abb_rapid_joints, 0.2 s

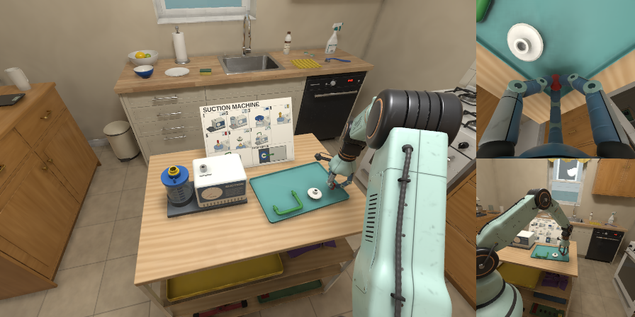R joints 41 44 85 5 48 31, 430 -379 58, 0 0 -100, 25 -97 0, 13, tips 0 -14 146, 13 7 146, -13 7 146. Torso joints 305. Base. Camera 48 180 704, 69 -27 -67, -36 -93 0
MoveAbsJ [40.7,43.7,84.6,5.2,47.5,31.4], vmax, fine, tool0;
g_MoveTo 13.2;
Set_thumb [0.0,-13.8,145.7];
Set_index [13.0,7.1,146.1];
Set_middle [-13.3,7.4,145.8];
Set_torso [305.3];
Set_base [0.0,0.0,0.0];

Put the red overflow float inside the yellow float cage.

MoveAbsJ [38.2,38.9,86.6,4.7,50.2,34.8], vmax, fine, tool0;
g_MoveTo 0.0;
Set_thumb [0.0,-2.5,139.9];
Set_index [-2.1,-1.3,136.9];
Set_middle [1.0,-0.2,137.5];
Set_base [-0.1,0.0,0.0];
